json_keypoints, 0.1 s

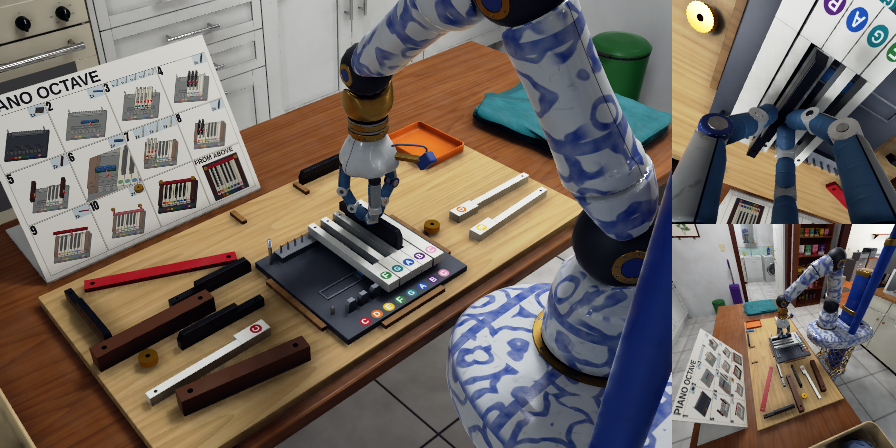R 446 49 93, 0 -4 -100, 0 100 -4, 7, tips 0 -15 147, 6 7 145, -8 7 145. Base. Camera -248 689 765, 62 -51 -59, -64 -76 -2
{"arm": {"points": [445.7, 53.8, 213.2, 445.9, 35.2, 93.9, 445.9, 62.4, 92.8], "thumb": [0.0, -14.9, 146.9], "index": [6.5, 7.0, 145.2], "middle": [-7.9, 6.8, 145.4]}, "base": [0.0, 0.0, 0.000]}

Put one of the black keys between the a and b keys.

{"arm": {"points": [444.3, 55.1, 211.4, 446.1, 38.7, 92.1, 446.0, 58.7, 91.1], "thumb": [0.0, -6.9, 143.5], "index": [2.8, 2.0, 142.5], "middle": [-4.5, 3.0, 142.6]}, "base": [0.0, -0.2, 0.000]}
